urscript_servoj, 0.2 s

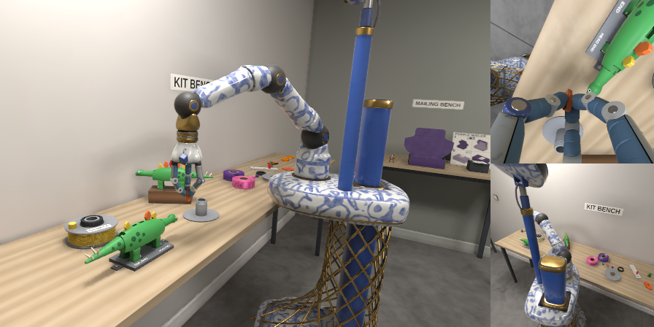R joints -53 48 -2 66 2 67 64, 424 455 161, -1 0 -100, 97 -24 -1, 0, tips 0 -14 145, 6 3 145, -4 2 146. Torso joints 589. Base. Camera 92 1277 434, 19 -96 -20, -98 -20 6
servoj([-0.9181, 0.8311, -0.0415, 1.1544, 0.0370, 1.1616, 1.1170])
rq_move(255)
set_thumb([0.000, -0.014, 0.145])
set_index([0.006, 0.003, 0.145])
set_middle([-0.004, 0.002, 0.146])
set_torso([0.589])
set_base([0.000, 0.000, 0.0000])

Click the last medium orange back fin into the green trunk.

servoj([-0.9174, 0.8300, -0.0413, 1.1560, 0.0373, 1.1612, 1.1162])
rq_move(179)
set_thumb([0.000, 0.015, 0.124])
set_index([-0.030, -0.017, 0.107])
set_middle([0.032, -0.019, 0.106])
set_base([0.012, 0.046, 0.0006])
